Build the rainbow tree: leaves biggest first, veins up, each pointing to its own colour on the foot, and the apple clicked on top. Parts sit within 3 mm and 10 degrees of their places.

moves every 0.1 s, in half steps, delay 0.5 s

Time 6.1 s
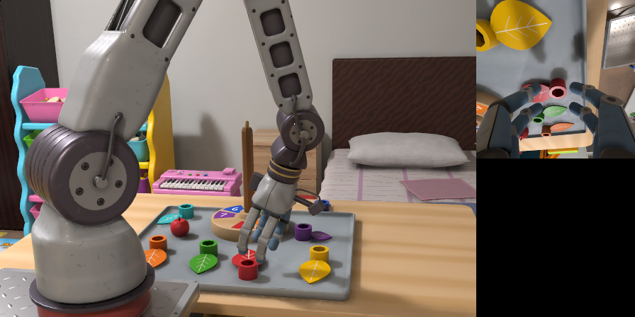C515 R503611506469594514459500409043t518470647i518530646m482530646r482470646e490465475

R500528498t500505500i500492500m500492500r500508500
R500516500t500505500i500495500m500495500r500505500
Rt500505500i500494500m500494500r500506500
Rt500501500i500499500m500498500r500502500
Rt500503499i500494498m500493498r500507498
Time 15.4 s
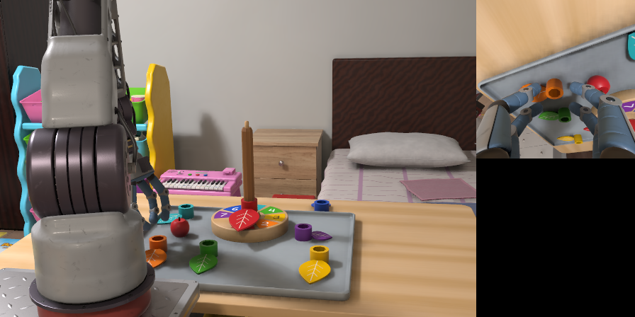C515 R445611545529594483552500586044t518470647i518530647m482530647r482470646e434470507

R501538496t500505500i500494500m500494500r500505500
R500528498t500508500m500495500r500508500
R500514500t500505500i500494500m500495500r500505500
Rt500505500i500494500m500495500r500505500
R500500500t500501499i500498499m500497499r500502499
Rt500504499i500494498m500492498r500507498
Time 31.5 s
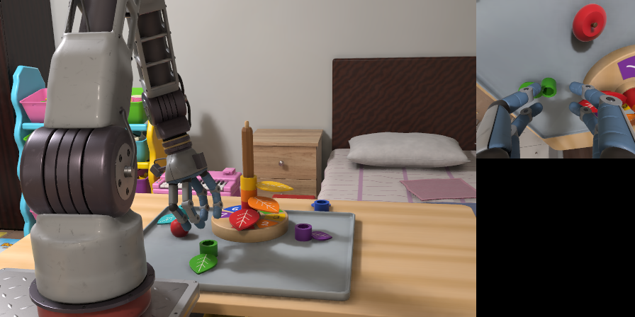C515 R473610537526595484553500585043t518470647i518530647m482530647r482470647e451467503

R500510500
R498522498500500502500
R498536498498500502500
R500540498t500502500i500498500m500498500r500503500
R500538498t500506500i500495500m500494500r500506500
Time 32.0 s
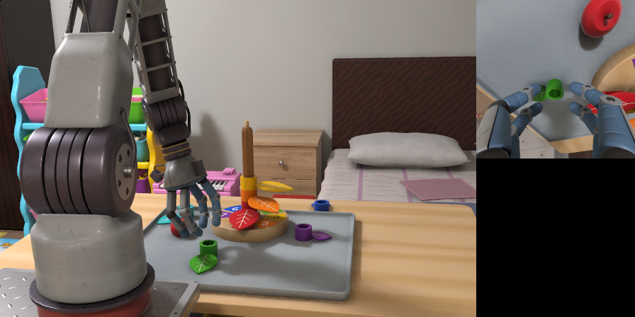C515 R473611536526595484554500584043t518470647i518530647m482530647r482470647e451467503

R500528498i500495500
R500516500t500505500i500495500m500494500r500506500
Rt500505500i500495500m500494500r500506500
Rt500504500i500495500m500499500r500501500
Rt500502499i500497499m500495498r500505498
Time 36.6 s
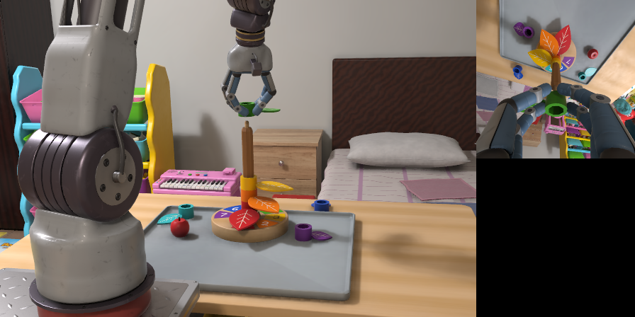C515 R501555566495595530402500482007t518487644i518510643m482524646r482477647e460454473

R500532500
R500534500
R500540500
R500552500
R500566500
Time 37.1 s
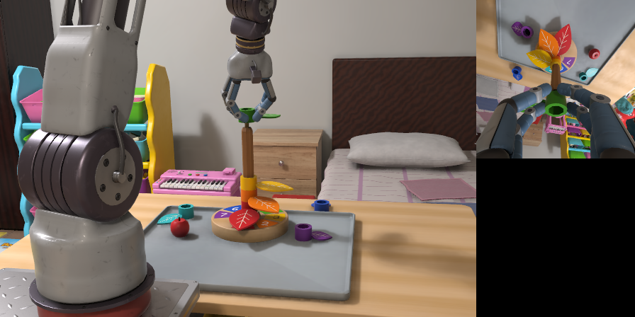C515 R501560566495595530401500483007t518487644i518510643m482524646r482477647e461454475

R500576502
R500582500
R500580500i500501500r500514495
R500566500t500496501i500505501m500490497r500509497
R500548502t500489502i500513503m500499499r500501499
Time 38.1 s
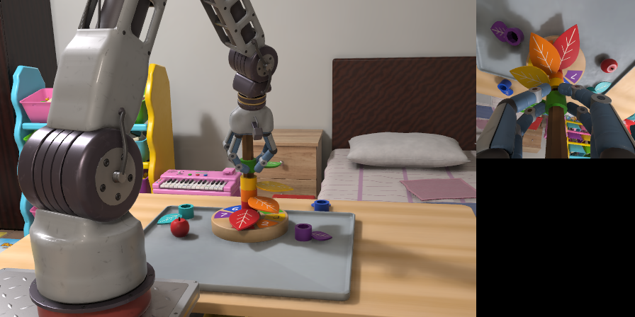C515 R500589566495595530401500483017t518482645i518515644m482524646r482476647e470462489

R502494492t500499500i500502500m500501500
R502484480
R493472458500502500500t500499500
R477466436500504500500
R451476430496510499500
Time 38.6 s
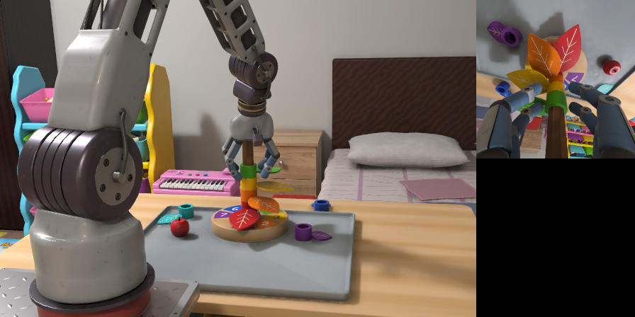C515 R501590566495595530401500483041t518471647i518528647m482529646r482470647e470463489

R425500447490518500500
R412524473488526499500
R414536492487528501500
R422540512487528501500
R428542532485530503500
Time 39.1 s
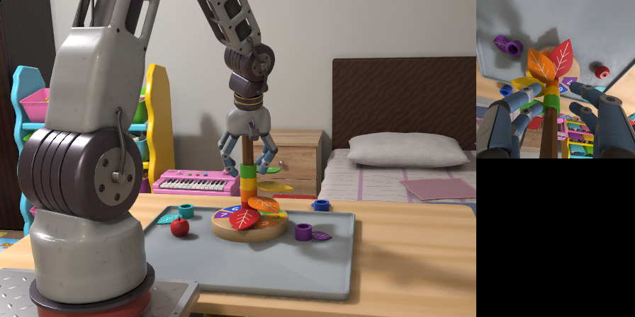C515 R496585554496595530401500487043t518470647i518530647m482530646r482470647e465456479

R431544553485532503500
R437546573485536505500
R444548588485538505500
R454546599484540507500
R462542602486538507500
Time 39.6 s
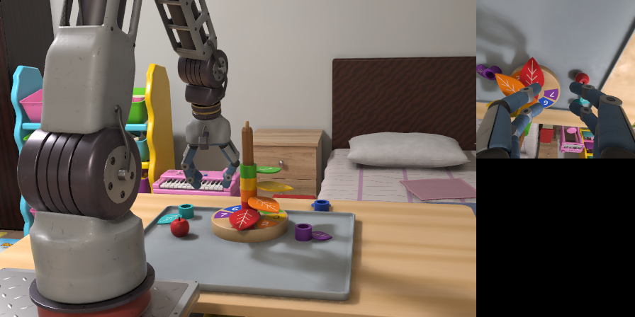C515 R476593553502598519400500510043t518470647i518530647m482530646r482470647e456457484

R468538604488534508500
R474532593491524506500
R481526572495514503500
R488516547500506502500
R493508523
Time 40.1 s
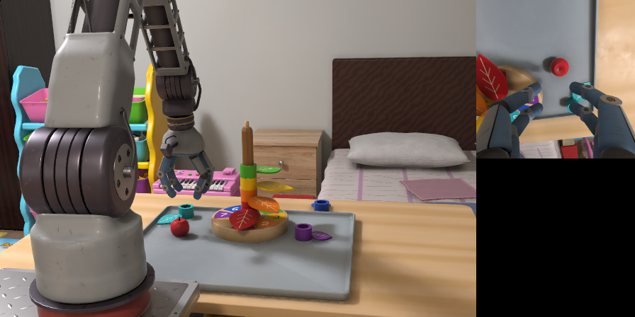C515 R463604574503600505409500541043t518470647i518530647m482530646r482470647e452471508

hold
hold
hold
hold
hold
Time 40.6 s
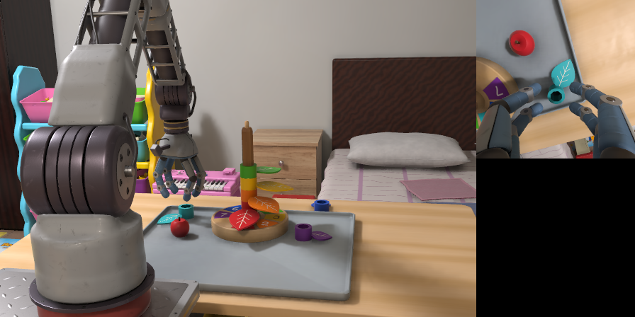C515 R458610590500600500414500552043t518470647i518530647m482530646r482470647e451482521

R500512500
R500524498
R501538496498500500500
R501542496t500502500i500498500m500499500r500502500
R500540498t500506500i500495500m500495500r500505500
R500528500i500491500m500492500r500508500
R502514500t500506500i500495500m500490500r500505500
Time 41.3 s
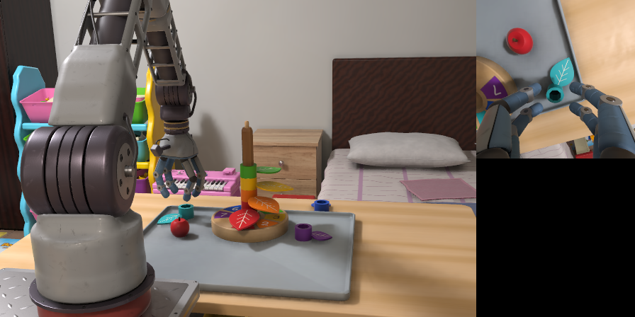C515 R458611590500600500414500551043t518470647i518530647m482530646r482470647e451483521

R500506500t500506500i500495500m500495500r500505500
Rt500502499i500497499m500498499r500504499
Rt500504498i500493497m500493497r500509497
Rt500506497i500489496m500488496r500514496
Rt500506498i500490497m500487496r500514496
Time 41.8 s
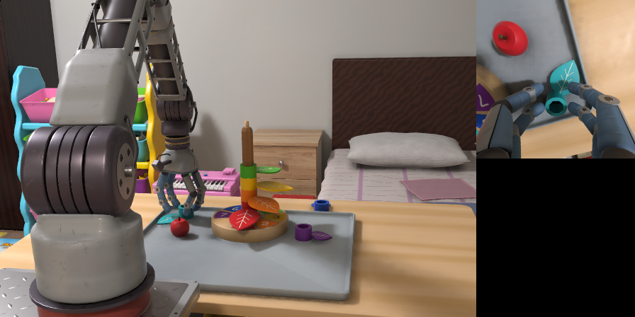C515 R458620589500600499414501551032t518476647i518524647m482525646r482475647e451488525

hold
hold
R502482500i500499500r500513496
R504460499500504502500
R509430498500518502500
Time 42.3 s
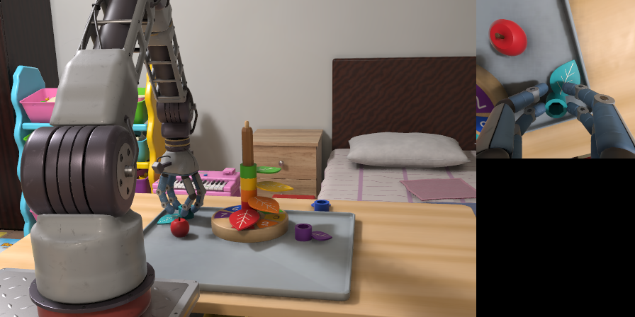C515 R458620589500600499414501551014t518484644i518514644m482524646r482477646e451488525

R513414497500534500500
R518412494500552500500
R520424492500564500500
R522432492500572500500
R524434493500572500500
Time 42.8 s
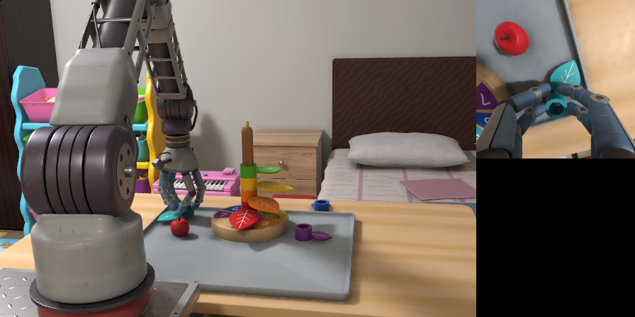C515 R459615589499600499415500553008t518486644i518510643m482524646r482477646e452484522

R526436493500572502500
R526438491500572502500
R526438491500572500500
R529438490500572500500
R531438490500572500500
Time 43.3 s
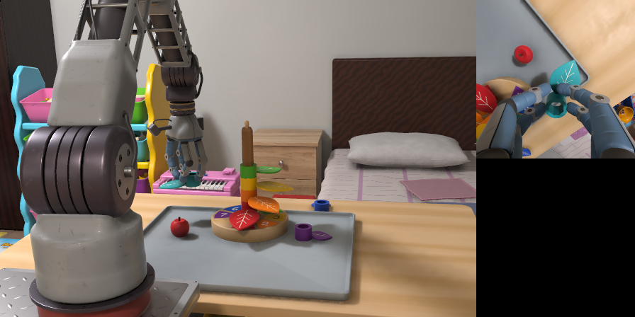C515 R464595588500600500452500588008t518486644i518510643m482524646r482477646e453474512

R533438491500572500500
R533442489498572500500
R535442489498570502500
R537444488500570500500
R540446486500572500500
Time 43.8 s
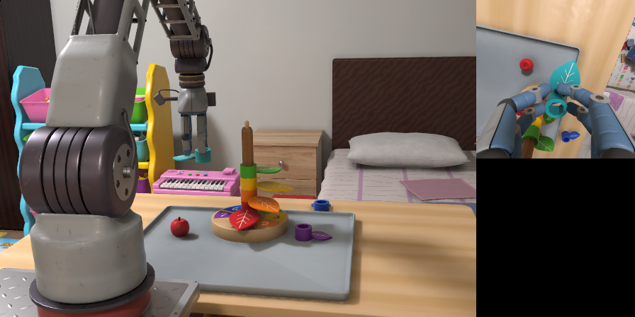C515 R470580586499600500512500599008t518486644i518510643m482524646r482477646e455468504

R542448484500572500500
R548454484500572500500
R556456477500570500500
R565464473500564500500
R563478473500544500500
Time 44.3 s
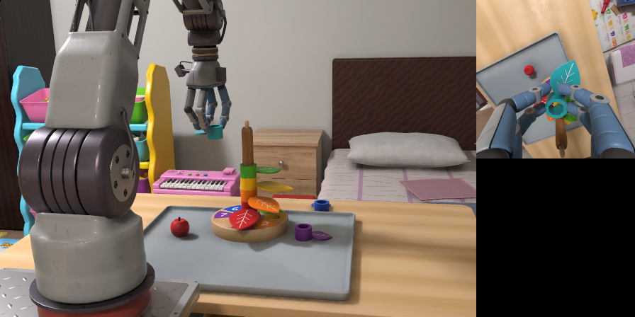C515 R479565583500600500568500574008t518486644i518510643m482524646r482477646e457464497

R554490479500524500500
R534498487
R516500493
hold
hold
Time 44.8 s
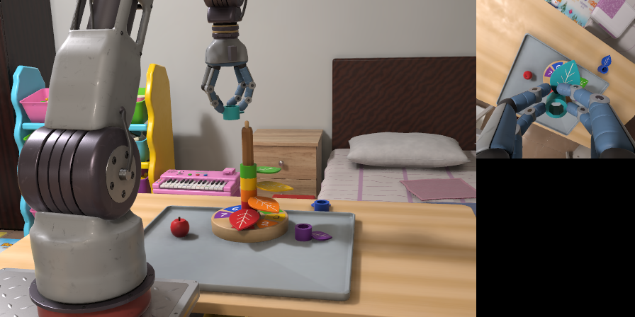C515 R493554578500600500597500523008t518486644i518510643m482524646r482477646e462462492

R498512500498500500500
R497522497498500498500
R498532500
R498530500
R500532500
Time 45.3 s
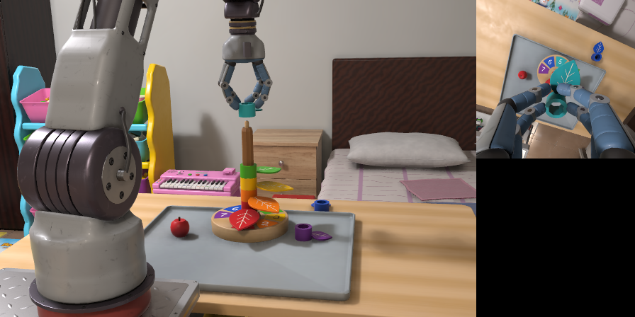C515 R499553575500600500598500517008t518486644i518510643m482524646r482477646e464462492

R500534500
R500546500
R500556500
R500568500
R500576500i500501500
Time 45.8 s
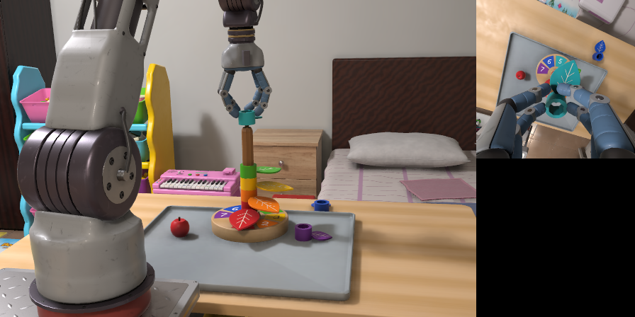C515 R499559575501600500598499517008t518486644i518510643m482524646r482477646e464463493

R500568500t500496501i500505502m500491498r500509498
R500548500t500490502i500513503m500499499r500500499
R500526500t500486502i500517503m500504500r500495500
Ri500514502m500505500r500494500
Rt500494501
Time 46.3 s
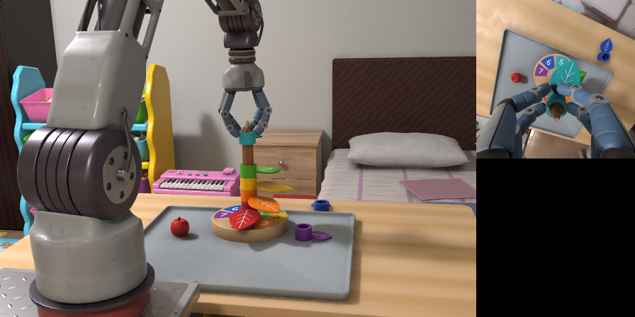C515 R499573575501600500598499517008t518486644i518510643m482524646r482477646e466467498

hold
Rr500499500
R500494508t500499500i500502500r500499500
R497484522
R497472542500502500500
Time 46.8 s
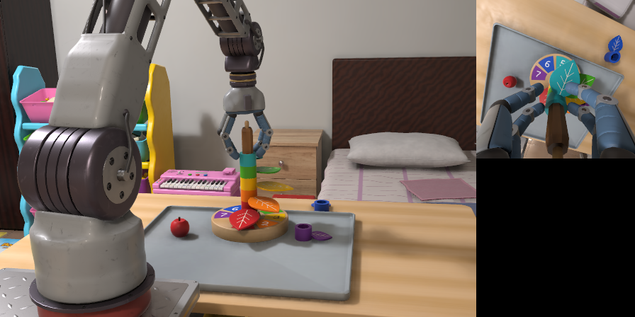C515 R499582575501600500598499517038t518472646i518527646m482528646r482472646e467468501

R500460567500506500500
R517462583500518500500
R538480588500538500500
R562508573500556500500
R577534551502566500500
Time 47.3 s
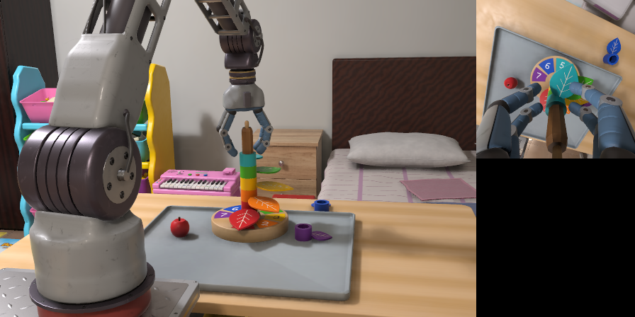C515 R498579579501600500599499517043t518470647i518530646m482529646r482470646e467469502

R584552528502570500500
R583564512502570500500
R581570503502570500500
R582570499502570500500
R582570499502570500500
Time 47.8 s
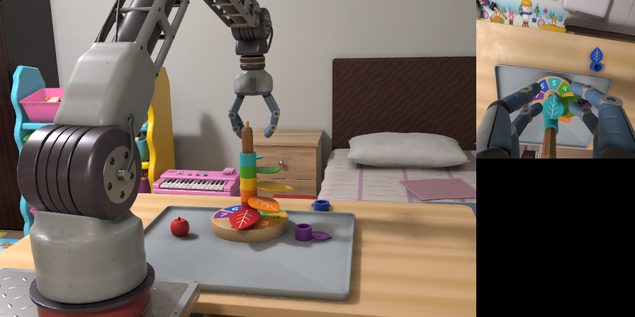C515 R509577597501600499598499482044t518470647i518530646m482529646r482470646e473483515

R580570499500570500500
R580570499500568500500
R580570499500562500500
R572562497502546498500
R555548500502526498500
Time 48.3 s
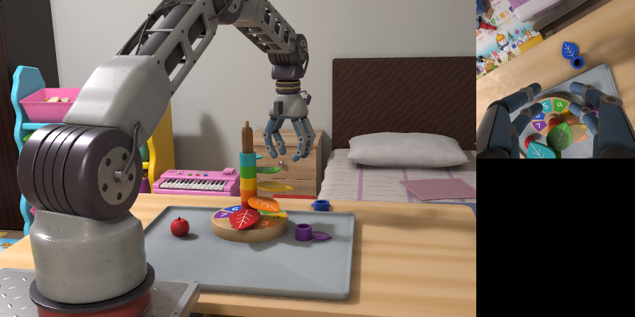C515 R530594599500600500570500429044t518470647i518530646m482529646r482470646e487498521

R537530500500512498500
R518516500
hold
hold
hold
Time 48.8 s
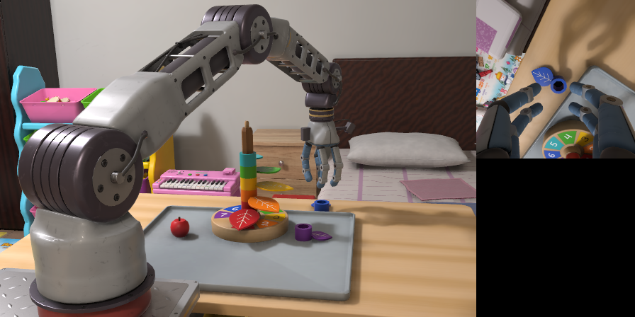C515 R548610599500600500531500405044t518470647i518530646m482529646r482470646e498516524

R498510500
R498522500
R498538500
R498544500t500502500i500499500m500499500r500501500
R498540500t500505500i500495500m500496500r500505500
R500528500t500508500i500492500m500492500r500508500
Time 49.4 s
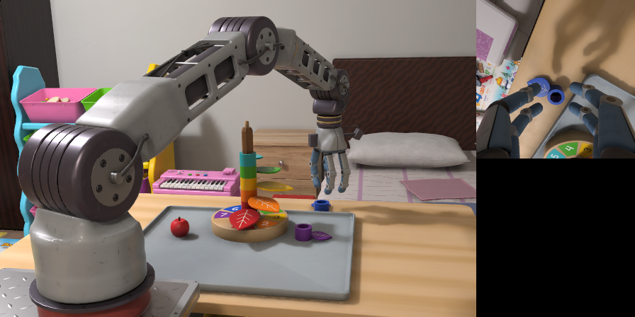C515 R550612599500600500530500404044t518470647i518530646m482529646r482470646e499518525

R500516500t500505500i500494500m500494500r500505500
Rt500505500i500495500r500505500
Rt500501500i500498500m500499500r500501500
Rt500503499i500496499m500495499r500506499
Rt500506498i500491497m500489497r500511497
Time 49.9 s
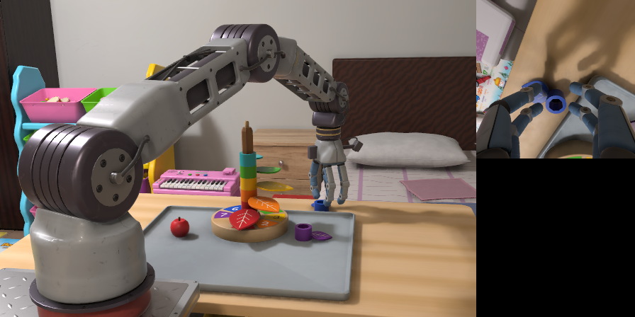C515 R550620599500600500530500405038t518474647i518527646m482527646r482473646e500523526

Rt500508497i500489496m500486496r500514495
hold
R500490500t500502499r500513496
R498472500
R493444496500498500500
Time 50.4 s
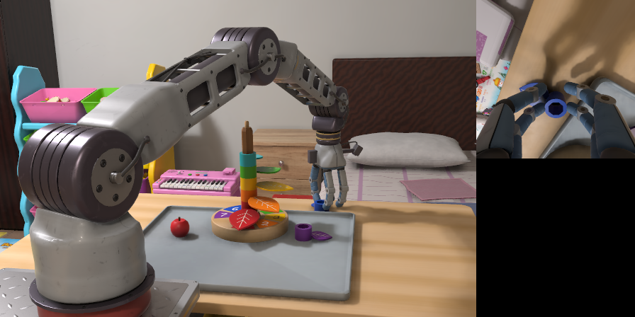C515 R550622598500600500530500405021t518481646i518519645m482524646r482476647e500523526

R485420493500494502500
R474400488500486500500
R465394484500478500500
R456392478500472500500
R450394475500470500500
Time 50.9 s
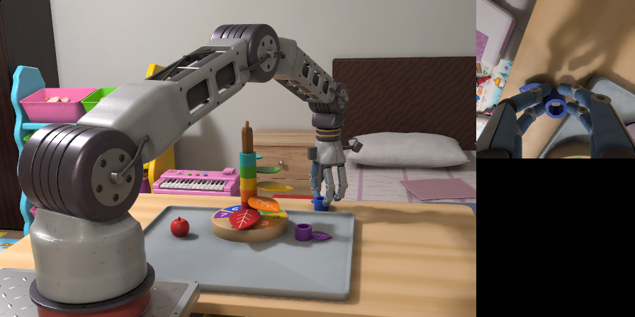C515 R549617598500600500530500405008t518486644i518511642m482524646r482477646e499520525

R445396472500470500500
R443400471498470500500
R439404471498470502500
R435406470500468502500
R432410465500468502500
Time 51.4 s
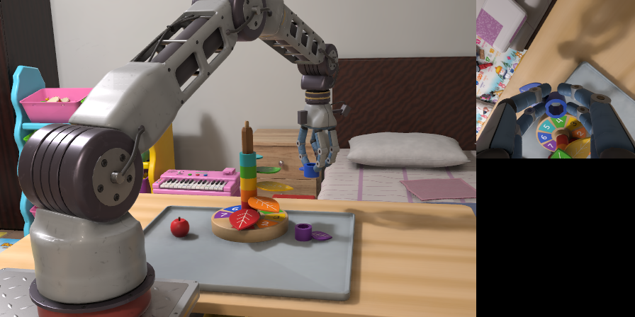C515 R540591594500600500547500412008t518486644i518511642m482524646r482477646e491498518

R426416464500470500500
R419428460498472500500
R414440455500476500500
R421460459500482502500
R436478466500490502500
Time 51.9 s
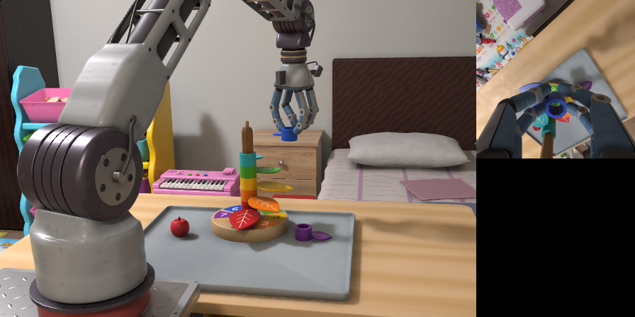C515 R525567586500600500569500428008t518486644i518511642m482524646r482477646e479478506

R458496479498496502500
R478500489
R493502496
R498500500500500500500
R500500500
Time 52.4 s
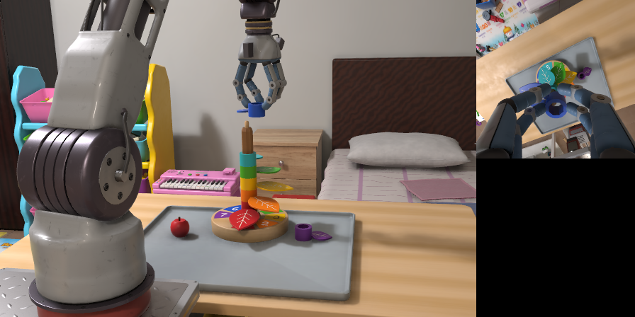C515 R505553576500600501581500442008t518486644i518511642m482524646r482477646e466464493

hold
hold
hold
R500512500
R500524500498498498500
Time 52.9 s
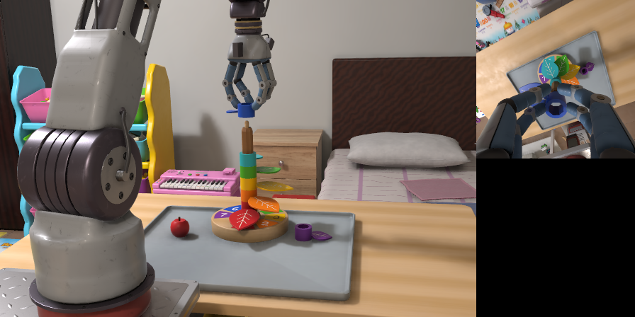C515 R502554574500600500582500442008t518486644i518511642m482524646r482477646e465462492

R500532500
R498532502
R500532500
R500534500
R502546500
R500558500
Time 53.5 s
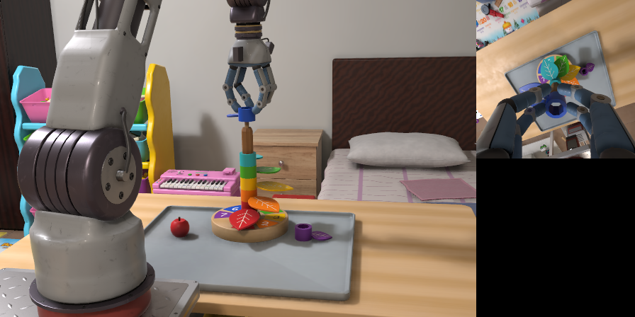C515 R502557575501600499582499443008t518486644i518511642m482524646r482477646e465463493

R500560500t500496501i500504501m500491497r500508497
R500548500t500490502i500512503m500499499r500500499
R500528500t500486503i500517504m500504500r500495500
Rt500489502i500514503m500505501r500495501
Rm500505501r500495501
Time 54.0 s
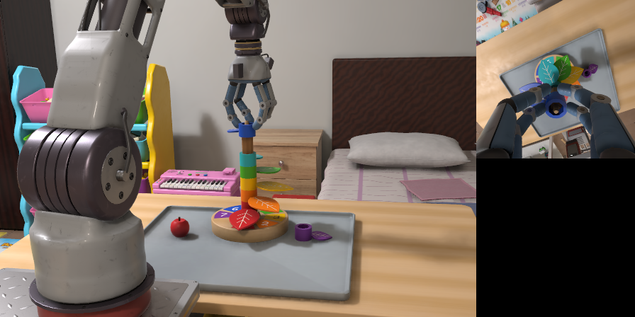C515 R502568574501600499582499443008t518486644i518511642m482524646r482477646e466465496

Rm500502500r500498500
hold
R505494505t500499500i500502500m500501500r500499500
R513486515m500501500
R535480518500502500500t500499500
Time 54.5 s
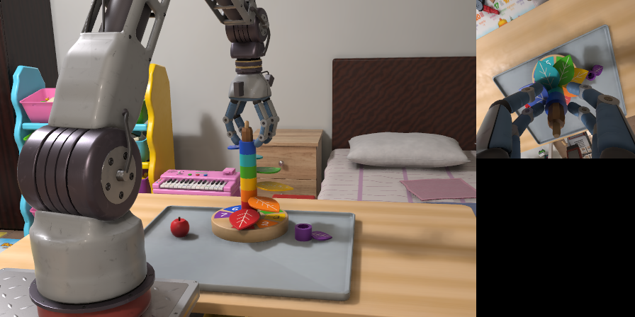C515 R502574574501600499582499443039t518472646i518527646m482529647r482471647e467467498

R561478511500506500500
R579492492500518500500
R580514468500538500500
R574532450500554500500
R566540440500564500500
R558544439500566500500
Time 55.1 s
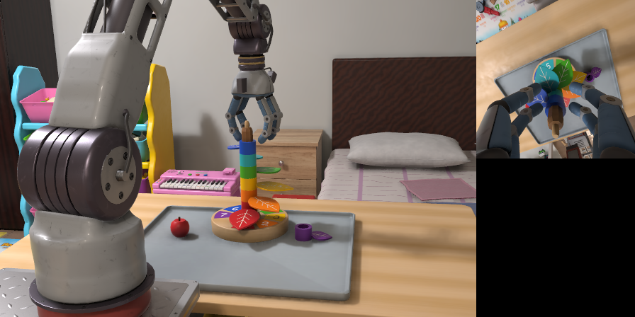C515 R507572577501600499582499442043t518470647i518530646m482530647r482470647e470469500

R552548438502568500500
R548550439502568500500
R546556440500568500500
R540562445500566500500
R531572451500566500500
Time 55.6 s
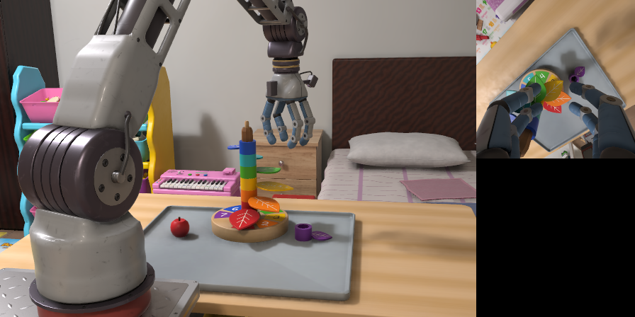C515 R525577567500600499553499415044t518470647i518530646m482530647r482470647e480471497

R514578464500564500500
R494586480500560500500
R480576496500546498500
R474558507500528500500
R479534512500512500500
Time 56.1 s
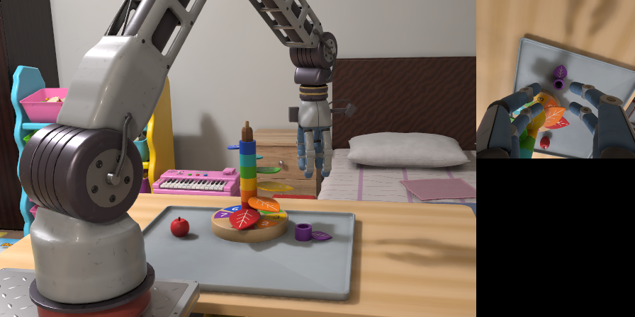C515 R537591553500600500497500400044t518470647i518530646m482530647r482470647e488473494

R486518507
R495506503
hold
hold
hold
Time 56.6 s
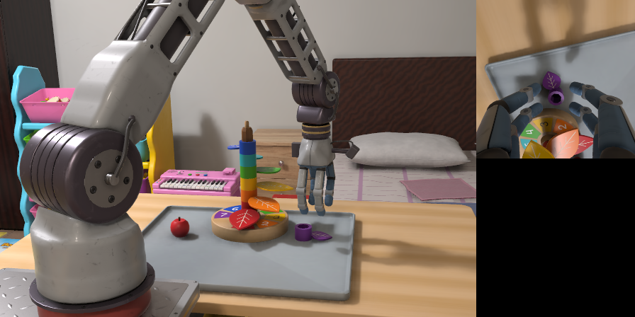C515 R534609550500600500459500409044t518470647i518530646m482530647r482470647e491479499

R500510500
R498522500
R498536500
R498542500t500502500i500499500m500498500r500502500
R500538502500500498500t500505500i500495500m500495500r500505500
R498528500t500508500i500492500m500491500r500508500
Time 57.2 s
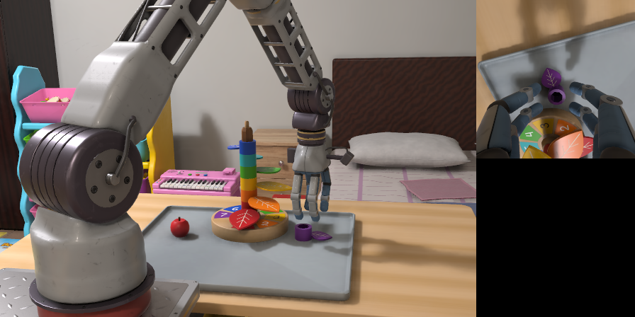C515 R533610551500600500458500409044t518470647i518530646m482530647r482470647e491479500

R500514500t500505500i500495500m500495500r500505500
R500506500t500505500i500495500m500495500r500505500
Rt500501500i500499500m500498500r500502500
Rt500503499i500495499m500493498r500507498
Rt500506498i500491497m500487496r500512496
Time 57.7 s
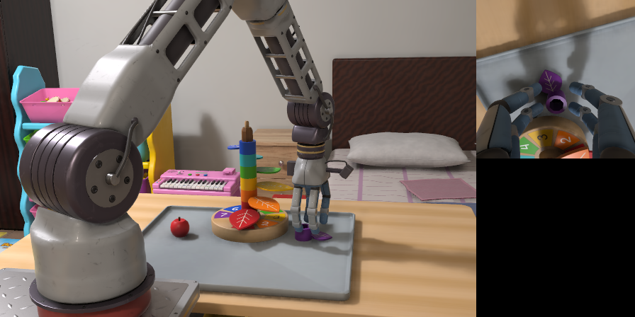C515 R533619551500600500458500409037t518474647i518527646m482527647r482473647e493484503

Rt500508497i500488496m500485495r500515495
hold
R500490500t500502499i500496499
R500474500
R500448500500494500500
